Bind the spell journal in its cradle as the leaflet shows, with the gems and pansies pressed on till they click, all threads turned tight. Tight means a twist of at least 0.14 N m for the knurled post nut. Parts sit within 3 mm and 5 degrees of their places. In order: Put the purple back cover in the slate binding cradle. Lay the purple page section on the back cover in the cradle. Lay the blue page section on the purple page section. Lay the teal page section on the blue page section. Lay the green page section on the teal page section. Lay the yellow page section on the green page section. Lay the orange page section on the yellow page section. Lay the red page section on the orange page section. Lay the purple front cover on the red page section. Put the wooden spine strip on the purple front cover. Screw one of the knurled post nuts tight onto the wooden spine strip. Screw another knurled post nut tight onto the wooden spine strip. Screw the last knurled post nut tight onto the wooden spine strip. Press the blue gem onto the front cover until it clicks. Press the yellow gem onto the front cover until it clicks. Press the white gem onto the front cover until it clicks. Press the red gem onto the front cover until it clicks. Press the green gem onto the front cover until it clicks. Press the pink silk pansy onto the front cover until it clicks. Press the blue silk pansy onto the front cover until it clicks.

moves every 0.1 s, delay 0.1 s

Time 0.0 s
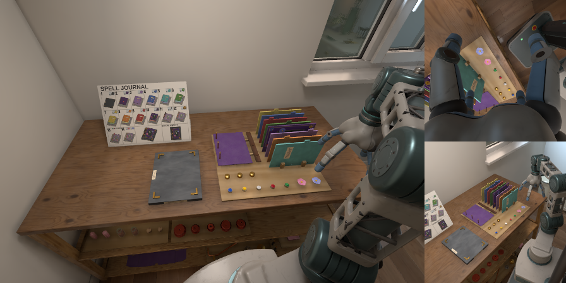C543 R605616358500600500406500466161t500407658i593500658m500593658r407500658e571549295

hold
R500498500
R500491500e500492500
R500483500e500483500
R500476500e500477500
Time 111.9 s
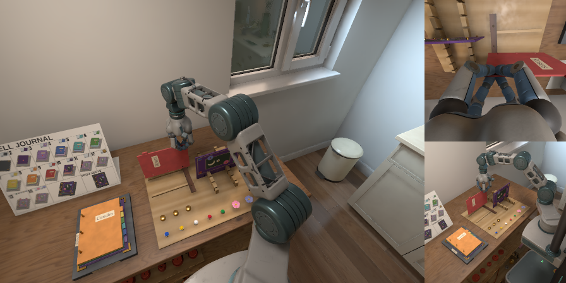C543 R465648404499600497410500543005t500488656i512500656m500512656r488500656e514570352

R483504464485518507500
R486505462484519508500
R486505462483520508500
R487505461482520508500
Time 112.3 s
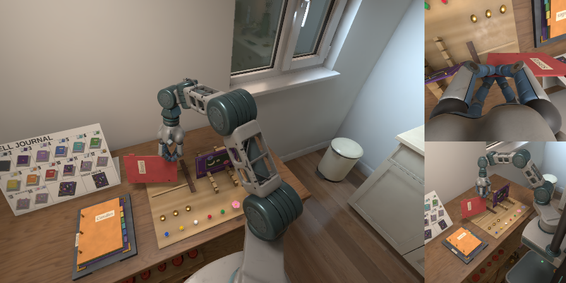C543 R457649388487597480424503564005t500488656i512500656m500512656r488500656e513567353

R487504461482520508500
R487505461482520508500
R487505461483520508500
R487505462483520508500
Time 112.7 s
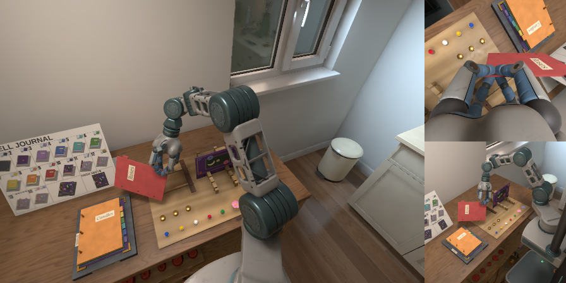C543 R450652370467587462447516583005t500488656i512500656m500512656r488500656e514564353

R487504462483520508500
R487505461483520508500
R486505461484520508500
R486505461484520508500
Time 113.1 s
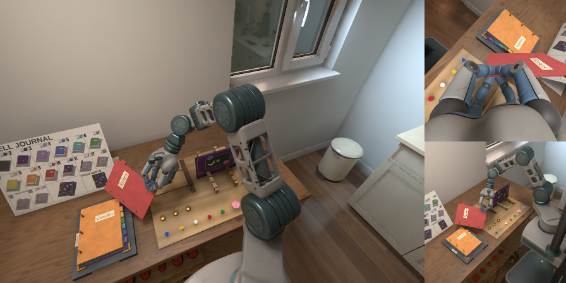C543 R444653355450575456466530589005t500488656i512500656m500512656r488500656e516563351

R487505461484521508500
R487505461484521508500
R486505461484520508500
R485507462484518509500
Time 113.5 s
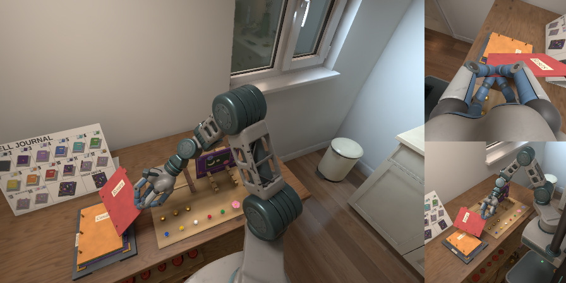C543 R437655337429557459491550586005t500488656i512500656m500512656r488500656e515562348

R482512467485515511500e477525513
R479517473487512512500
R477521480490507514500
R476523486492503514500t500521487
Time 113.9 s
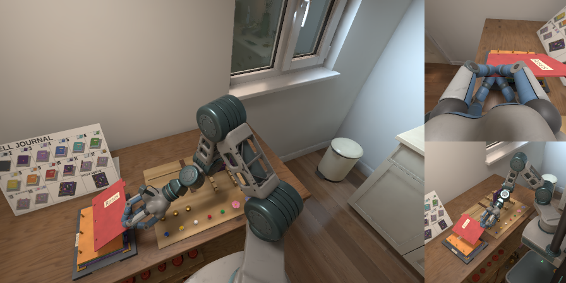C543 R429660326416540463496563577005t500488656i512500656m500512656r488500656e506571352

R479522491494502513500
R483518493496501511500
R489512496498501508500
R494507498498501505500
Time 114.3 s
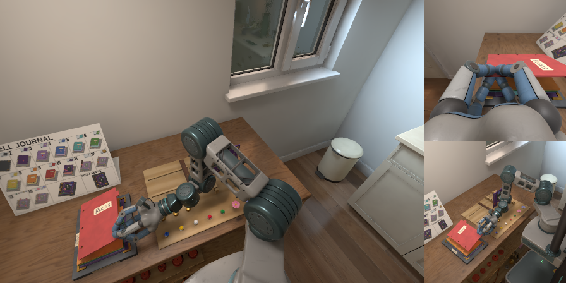C543 R420668321411523461486568572005t500488656i512500656m500512656r488500656e492596359

R498503500499501503500
hold
hold
R500500500e504500497
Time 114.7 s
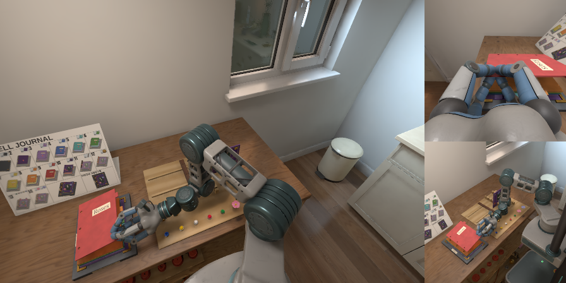C543 R420669321410520462485568571005t500488656i512500656m500512656r488500656e492599359

hold
hold
hold
R496502499
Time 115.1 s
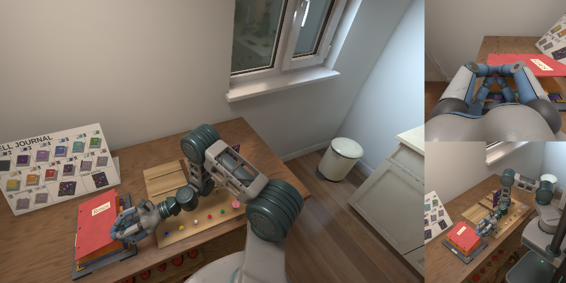C543 R420669321410520462485568571005t500488656i512500656m500512656r488500656e492599358

R493505498
R494506498
R497506499
R500506500
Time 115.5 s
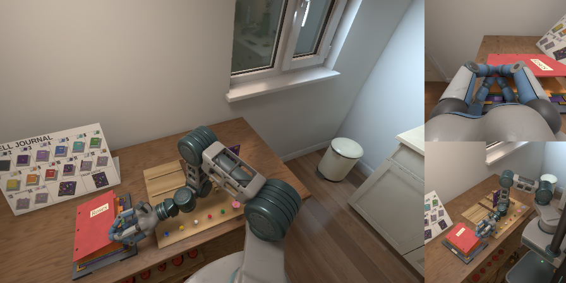C543 R417671320410520462485568571005t500488656i512500656m500512656r488500656e490601358

R500507500e508504494
R499506500502500497500e509495489
R500504499503500495500
R500507500503501495500
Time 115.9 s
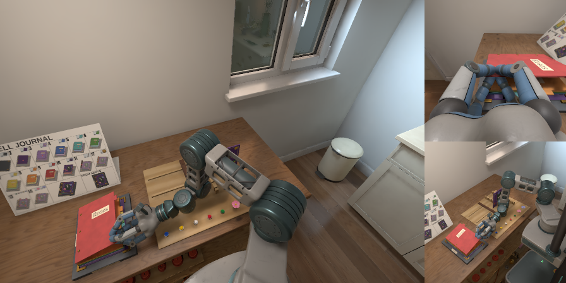C543 R417673321410523462486568572005t500488656i512500656m500512656r488500656e492602356

R501511501
hold
R501503500
hold
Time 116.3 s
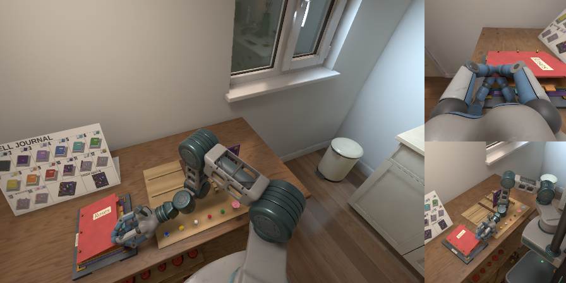C543 R418677321411526463489567574005t500488656i512500656m500512656r488500656e491601355

Ri467499474m500466474
hold
Rt500511494i482500489m500481489r518500489
Rt500499500i500500501m500501500r501500500
Rt500498500i502500500m500502500r498500500
Rt500496500i504500500m500504500r496500500
R500500500t500491500i509500499m500508499r491500499
Rt500490501i511500500m500510500r490500500
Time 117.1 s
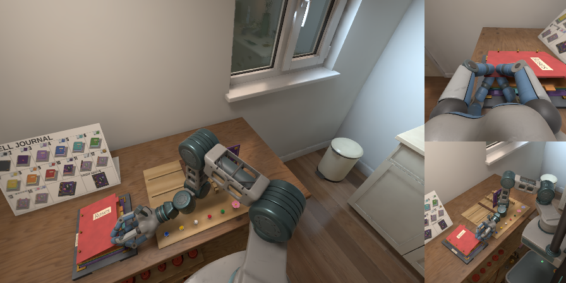C543 R418677321411526463489567574013t500484656i515500657m500516657r484500657e491601355

hold
Rt500497501i504500501m500506501r497500501
R507499503
R518496508500500499500t500501500i499500500m500501500
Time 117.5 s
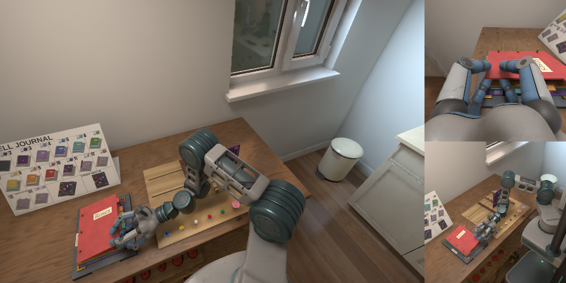C543 R418677321411526463489567574031t500476658i525500657m500526657r476500657e491601355

R526486510501500496500t500505500i495500500m500495500r505500500
R527470509504499490500t500505500
R526461507507498486500i496500500m500495500
R525460508509496485500t500503499i497500499m500497499r504500499
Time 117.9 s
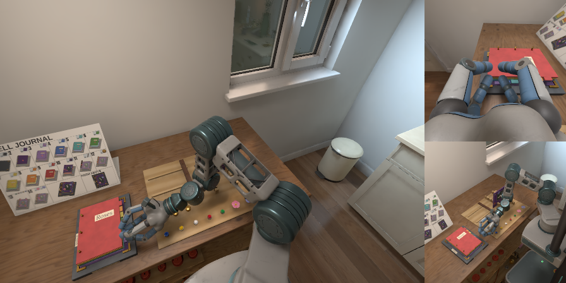C543 R428669324414535464495564576023t500480658i521500657m500522658r480500658e500590356

R523468513511492487500t500501500i499500500m500497500r501500500
R521477520513488489500m500498500
R520484525515484490500
R520487528516481491500
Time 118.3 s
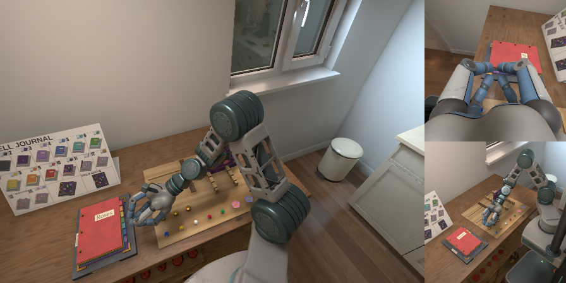C543 R439657332428557461493549587019t500481658i519500657m500519657r481500657e517562344

R520489529516480492500
R520491530516480493500
R519491530516480493500
R519491529516480492500
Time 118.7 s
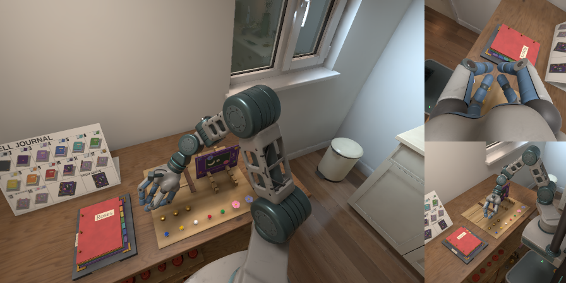C543 R447653342443571458474533591019t500481658i519500657m500519657r481500658e522559343

R518490528516479492500
R518490528516479492500
R519491528517479493500
R519491528517480493500
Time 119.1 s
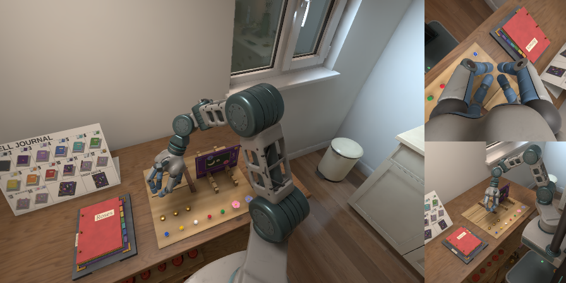C543 R455650354463585462451516585019t500481658i519500657m500519657r481500658e523558342

R519491527517480493500
R519491527516480492500
R519491527517480492500
R519491528517480492500
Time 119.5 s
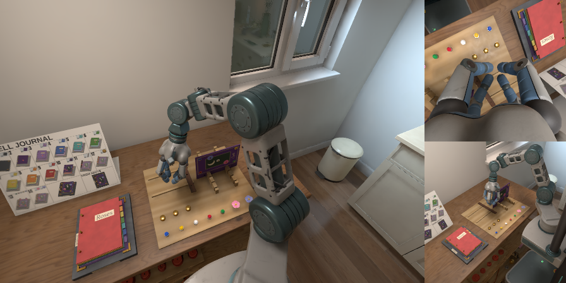C543 R465646367482596477427503568019t500481658i519500657m500519657r481500658e524556338

R520490527517480493500
R521491527516480493500
R525493528514483494500
R530497529511487494500e511501494
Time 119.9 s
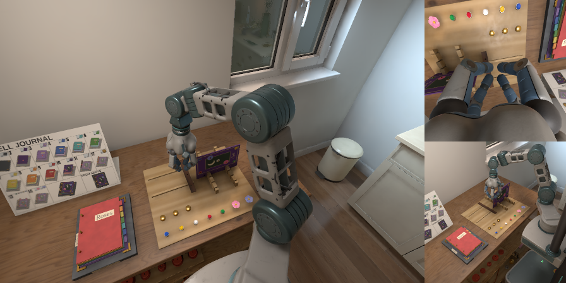C543 R474643379494600495411497546019t500481658i519500657m500519657r481500658e527555334

R537501531508491496500
R543504533506494498500
R547506534
R550508534
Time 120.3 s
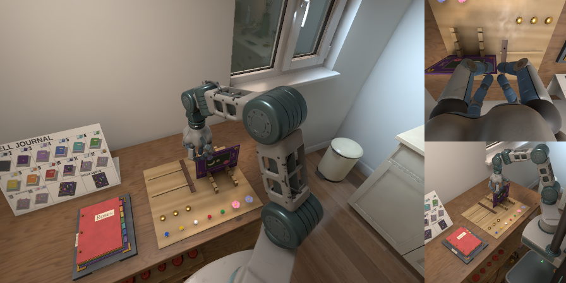C543 R491644392498600503407497537019t500481658i519500657m500519657r481500658e533556335

R550508533
R546507531
R539506526
R532505521
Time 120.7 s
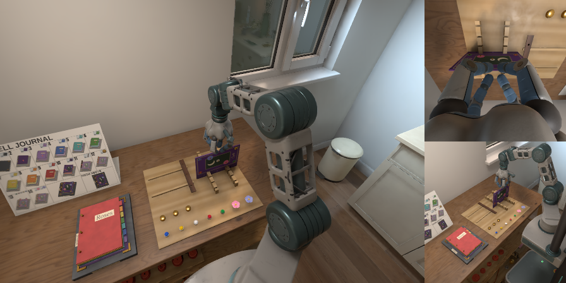C543 R510647405498600503407497537019t500481658i519500657m500519657r481500658e540558341

R524504515
R515502510
R507501506
hold
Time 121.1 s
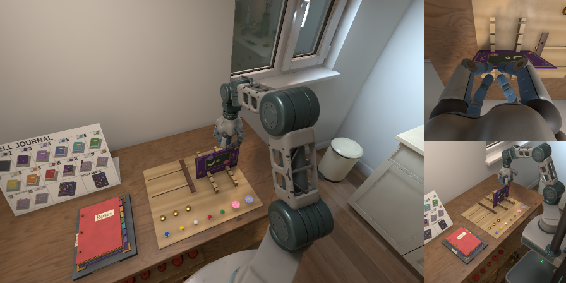C543 R517649409498600503407497537019t500481658i519500657m500519657r481500658e542559343

R501500500
hold
R500500500
hold
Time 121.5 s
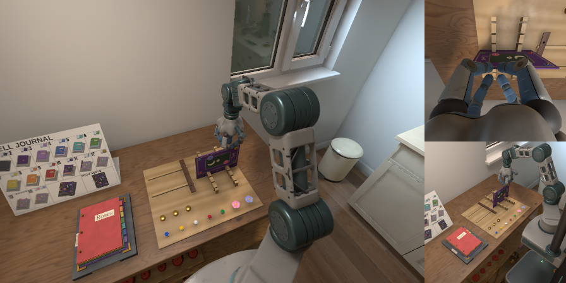C543 R518649410498600503407497537019t500481658i519500657m500519657r481500658e542560343

hold
R499509499500500499500
R499518499
R499519499
R501513500
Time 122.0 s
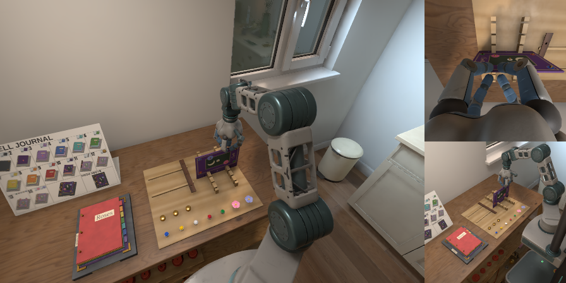C543 R518653409499600503407498537019t500481658i519500657m500519657r481500658e541560344

R501506500
hold
hold
Rt500505500i495500500m500495500r505500500
R500500500
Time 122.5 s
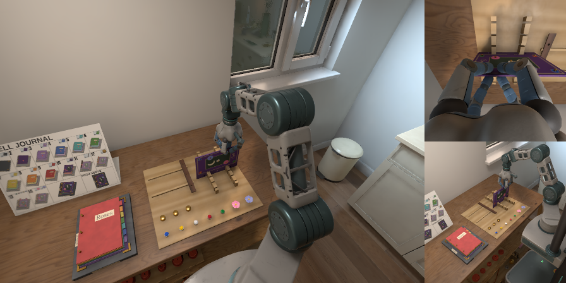C543 R518656409499600503407498537019t500481658i519500657m500519657r481500658e541561345

Rt500506500i495500500m500495500r505500500
Rt500506500i495500500m500495500r505500500
Rt500500499i495500500m500500499r501500500
Rt500506496i493500496m500492495r509500495
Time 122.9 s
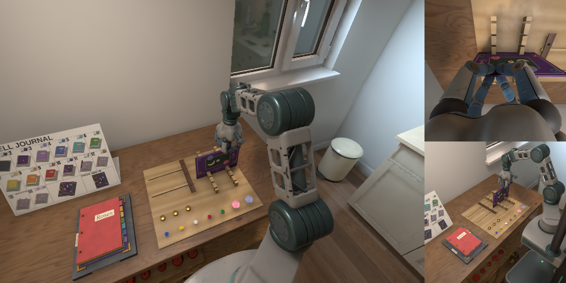C543 R518656409499600503407498537009t500487659i514500658m500515658r485500659e541561345

Rt500515491i480500487m500477486r523500486
Rt500523485i468500476m500466476r534500475
Rt500524484i466500474m500465474r536500473
Ri467500475m500466475
Rt500523485r534500474
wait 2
R494488497
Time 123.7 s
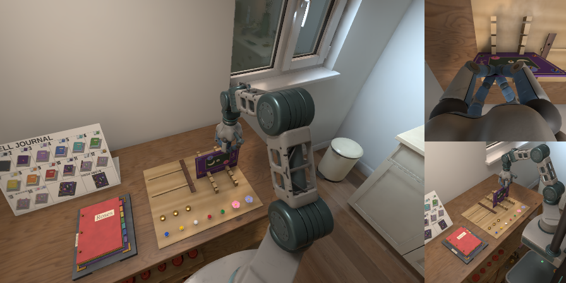C543 R518656409499600503407498537004t500489656i511500656m500512656r488500657e541561345

R487477493
R476475488
R466481485e490496490
R454488482500500500500
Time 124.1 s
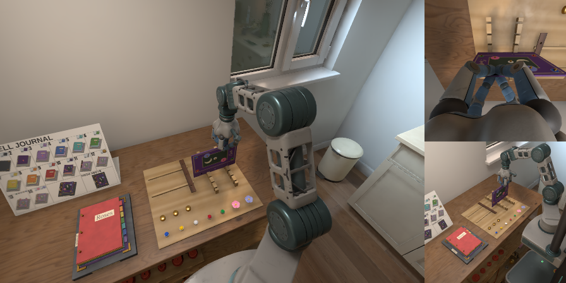C543 R511648406499600504407498537004t500489656i511500656m500512656r488500657e538558341

R447492478
R442495476
R443496476
R447496476498502501500
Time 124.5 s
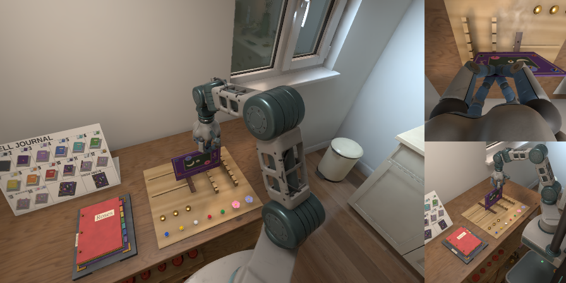C543 R492645398499600504407498537004t500489656i511500656m500512656r488500657e531558339

R451497476496505502500
R460500476492509504500
R468503476488513505500
R476505476485516507500
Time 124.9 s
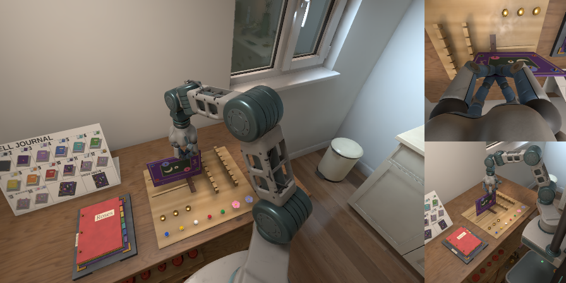C543 R472644388497600499410498544004t500489656i511500656m500512656r488500657e522558339

R479506475484518508500
R482507475483520508500
R482506475482520508500t500522486i467500475
R481506474482520508500
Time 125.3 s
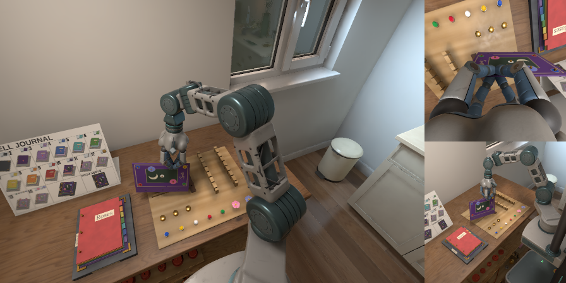C543 R461647377486597480424502565004t500489656i511500656m500512656r488500657e519560344

R481506474482520509500
R482506474482520509500
R482506474482519508500
R481507474483519508500e504506506
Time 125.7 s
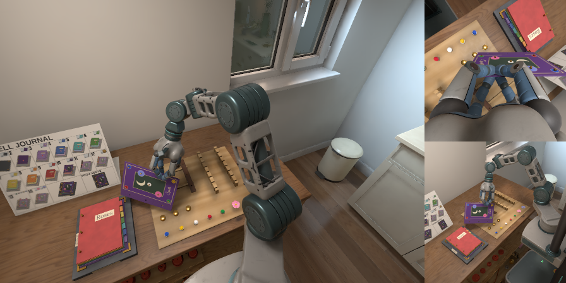C543 R452649364466586463447515584004t500489656i511500656m500512656r488500657e517561349

R481507474483520508500e504506504
R483506474483520509500
R481506474483520509500
R481507473483520508500
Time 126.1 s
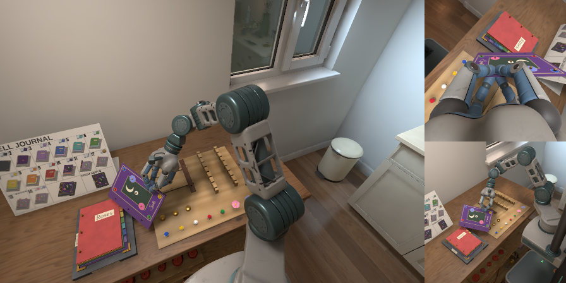C543 R444651355449574457466529590004t500489656i511500656m500512656r488500657e518562349

R481507473483520508500
R481507473483520509500
R481508474484520509500
R480511476484517510500
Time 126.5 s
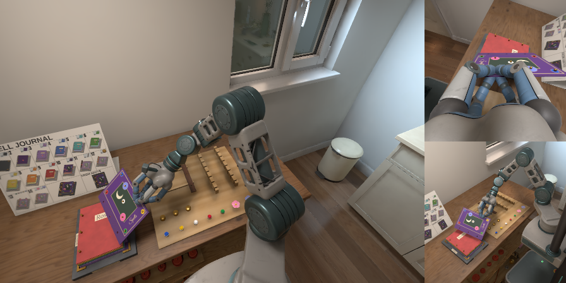C543 R434654342427555459490551586004t500489656i511500656m500512656r488500657e514565351

R479515478486513512500
R477521483488508514500
R478524488491505515500
R481524492493502514500
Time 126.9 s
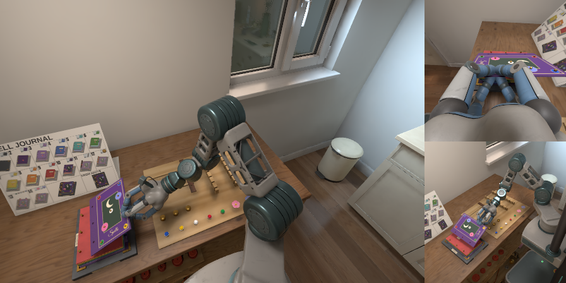C543 R425661333414534462493565576004t500489656i511500656m500512656r488500657e501582360

R485520494495501513500
R490513496497501509500
R495508498498501506500
R498503500
